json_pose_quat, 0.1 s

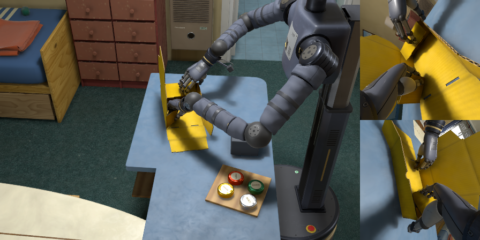R 505 -126 62, 30 -23 -93, 67 74 3, 93, tips 15 -6 124, 21 101 125, 4 103 125, -12 101 122, -28 100 105. L 580 65 23, 35 1 -94, -24 97 -8, 0, tips 19 -59 121, 19 -74 125, 3 -57 129, -11 -51 119, -23 -85 109. Base. Camera 505 1546 1236, 3 -77 -63, -100 -2 -2
{"right": {"position": [0.505, -0.126, 0.062], "rotation": [0.183, 0.357, 0.914, -0.056], "gripper": 0.093, "thumb": [0.015, -0.006, 0.124], "index": [0.021, 0.101, 0.125], "middle": [0.004, 0.103, 0.125], "ring": [-0.012, 0.101, 0.122], "little": [-0.028, 0.100, 0.105]}, "left": {"position": [0.580, 0.065, 0.023], "rotation": [0.175, -0.124, 0.977, -0.018], "gripper": 0.000, "thumb": [0.019, -0.059, 0.121], "index": [0.019, -0.074, 0.125], "middle": [0.003, -0.057, 0.129], "ring": [-0.011, -0.051, 0.119], "little": [-0.023, -0.085, 0.109]}, "base": [0.000, 0.000, 0.000]}

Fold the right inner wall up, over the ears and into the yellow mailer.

{"right": {"position": [0.508, -0.117, 0.059], "rotation": [0.180, 0.408, 0.893, -0.066], "gripper": 0.092, "middle": [0.004, 0.100, 0.125], "little": [-0.028, 0.101, 0.104]}, "left": {"position": [0.577, 0.065, 0.009], "rotation": [0.160, -0.128, 0.979, -0.011], "thumb": [0.021, -0.090, 0.099], "index": [0.020, -0.061, 0.122], "middle": [0.005, -0.033, 0.117], "ring": [-0.011, -0.050, 0.119], "little": [-0.027, -0.083, 0.110]}}
